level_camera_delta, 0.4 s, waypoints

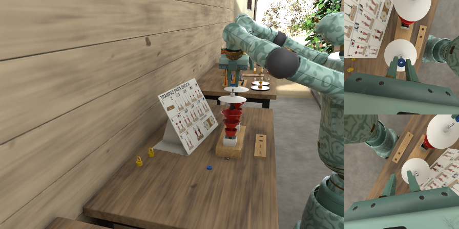R 361 236 1352, 12 96 -24, -90 0 -44, 30. L 252 270 1170, 7 97 25, 95 1 -32, 21. Base. Camera 1344, -1 33 95, 100 2 0

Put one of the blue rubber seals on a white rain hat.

R500500500500501500500 L502513507500502500497 B500500500
